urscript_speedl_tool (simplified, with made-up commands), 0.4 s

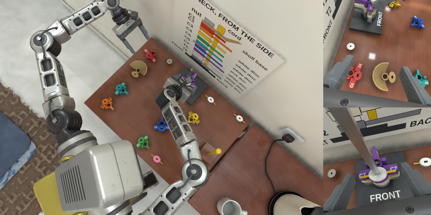R 113 994 346, 46 69 55, 77 0 -64, 80. L -91 931 500, 49 73 -47, -69 0 -73, 80. Base. Camera 1117, 0 97 23, 100 0 0

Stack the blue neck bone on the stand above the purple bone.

right: speedl(in_tool([-0.044, 0.013, -0.132, 0.19, -0.20, -0.20]), a=5)
right: rq_move(59)
left: speedl(in_tool([0.000, 0.000, 0.000, 0.00, 0.00, 0.00]), a=5)
left: rq_move(70)
set_base([0.000, 0.000, 0.000])
